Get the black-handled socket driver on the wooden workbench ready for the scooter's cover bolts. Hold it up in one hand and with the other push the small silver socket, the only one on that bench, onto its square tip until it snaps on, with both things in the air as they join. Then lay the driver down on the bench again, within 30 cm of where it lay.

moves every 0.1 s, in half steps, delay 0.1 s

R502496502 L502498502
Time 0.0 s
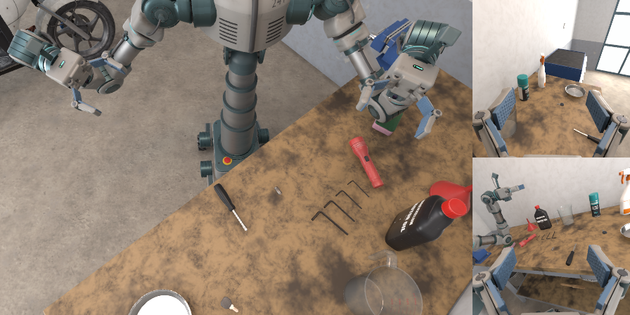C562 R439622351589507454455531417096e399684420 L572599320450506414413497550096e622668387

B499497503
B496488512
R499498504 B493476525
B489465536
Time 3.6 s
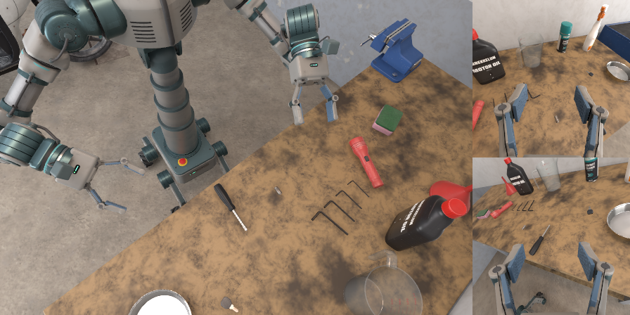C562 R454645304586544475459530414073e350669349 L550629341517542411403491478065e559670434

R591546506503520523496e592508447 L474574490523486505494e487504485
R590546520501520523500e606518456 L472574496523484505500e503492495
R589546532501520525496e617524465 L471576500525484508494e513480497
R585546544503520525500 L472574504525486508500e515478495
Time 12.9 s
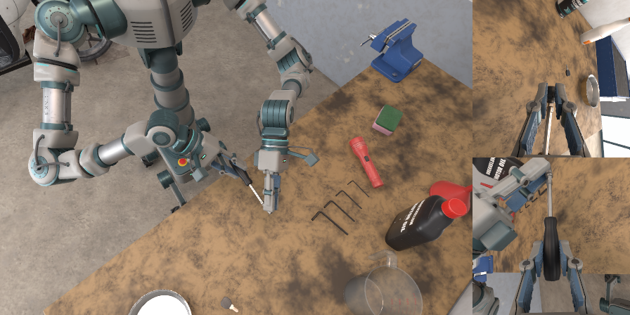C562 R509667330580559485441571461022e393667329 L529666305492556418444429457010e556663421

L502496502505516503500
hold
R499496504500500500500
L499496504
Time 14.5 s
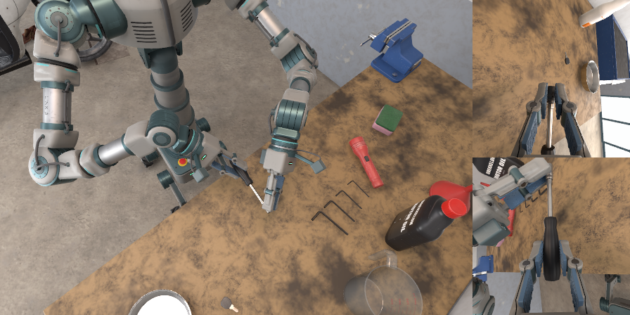C562 R509667329579559485441571461022e393667329 L529666305483559421441430460010e557662421

hold
L502496500500500502528
hold
L502498500
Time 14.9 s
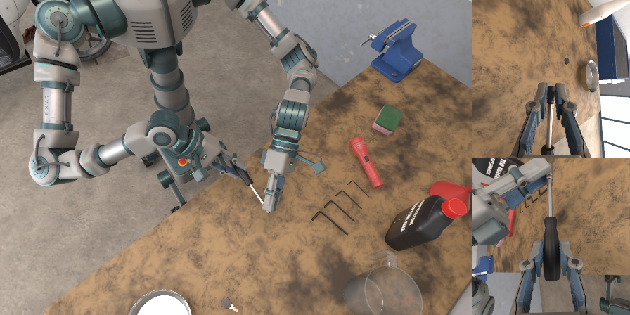C562 R509667330580559485441571461022e393667329 L529666304482559421441429461016e557662421

hold
hold
hold
L501494506
L503484521
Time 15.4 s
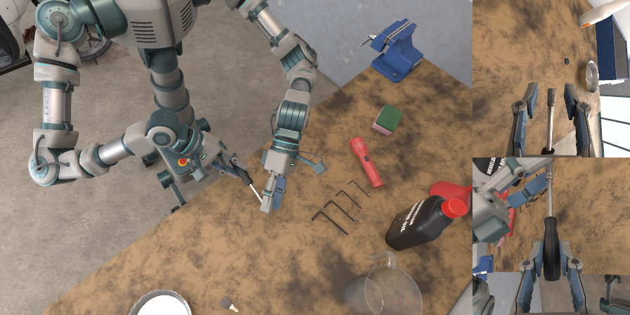C562 R509667330580559485441571461022e393667329 L530666304482559421442429461038e557662420

R500498502 L508470539500500498500
R496504499494500507500 L517460551504500491500
R493510494490500516500 L527458555510500482500
R492516490487500524500 L529462552515498477500
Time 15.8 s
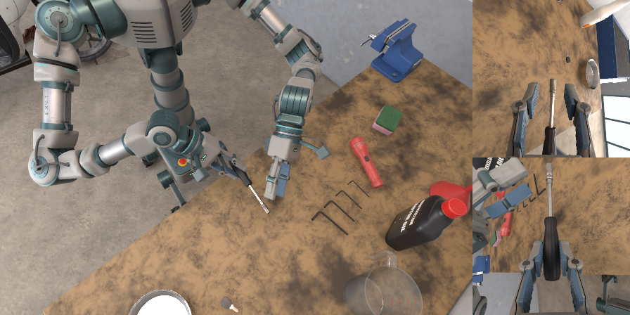C562 R508668329576562483437566459022e394666329 L533659314487562423437435458038e562658425

R489522487481498529500 L531468544520498474500
R487522485479498530500 L530470540521500472500
R486522482480500532500 L530470540521500470500
R485522484480500532500 L530470540519500469500
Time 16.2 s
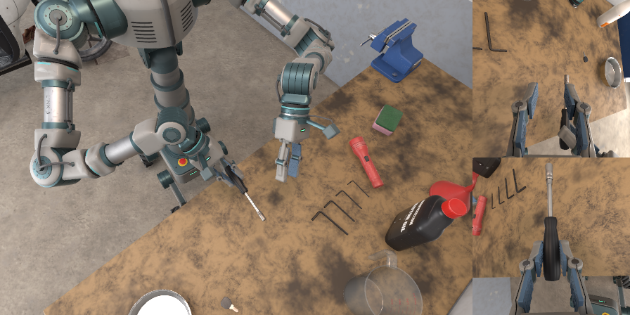C562 R506674325563573475426547451022e397663326 L539654322499572431427452451038e566651426

R487522485480498532500 L529470537518500473500
R487522485480498532500 L524474532515500477500
R487522485481500531500 L517482524512500484500
R485524484481500531500 L509490514506498491500
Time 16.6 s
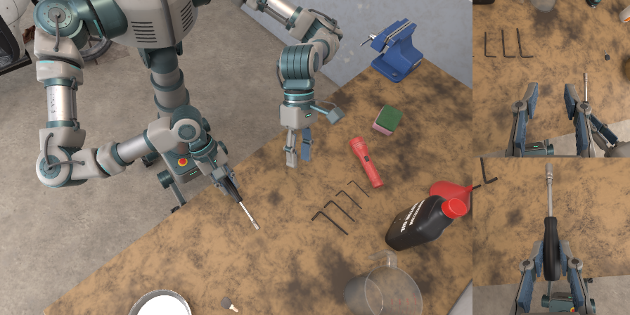C562 R503679322544582464419520446022e404658324 L545649329514579440420473447038e569642425

R489526487482498527500
R492536492488500518500 L498496502
R495542497494500509500
R496536501
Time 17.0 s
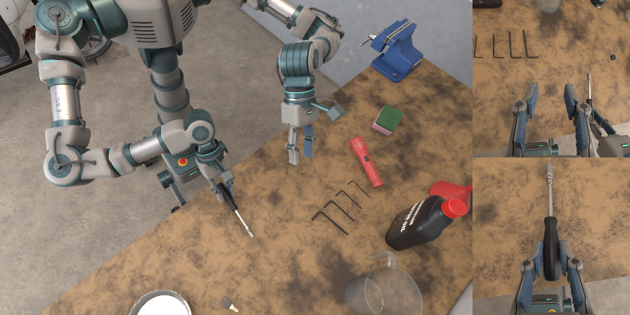C562 R502687319530584456417501444022e409657324 L546648329516579441420476446038e569640425

R497522503
hold
R500500502
hold
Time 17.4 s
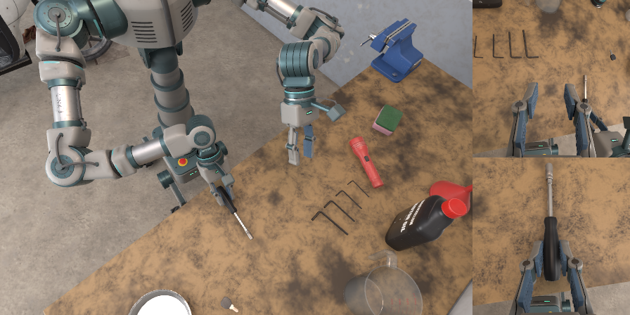C562 R501692319530584455417500444022e408659325 L546648329516579441420476446038e569640425

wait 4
L496498501
hold
hold
hold
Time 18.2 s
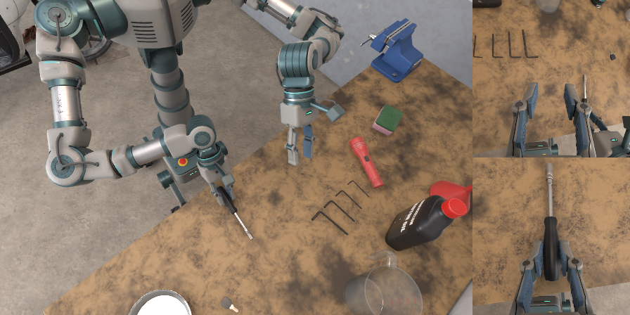C562 R502692319530584455417500444022e408659325 L546649329516579441420476446038e569641425

R498498502500500500525
hold
hold
hold
hold
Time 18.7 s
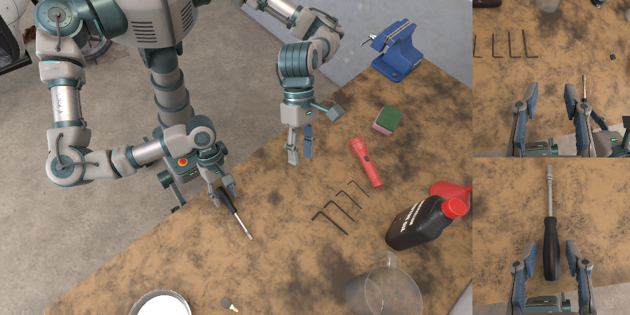C562 R501692319530584456417500444048e408659325 L546648329516579441420476446038e569641425

hold
R494488507
R491472514
R485452521
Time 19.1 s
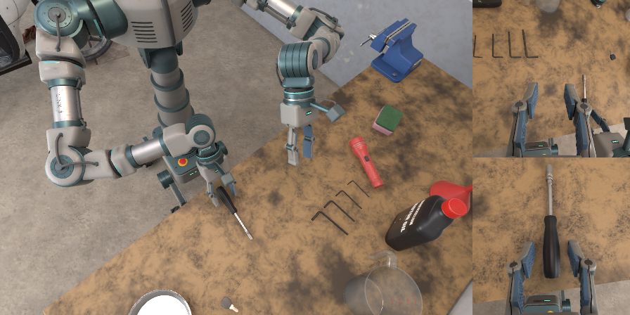C562 R501691320530584456417500444048e408659325 L546649329516579441420476446038e569641425

R482436525
R482428527e506458483
R484424525e508434475
R487428522e506428475
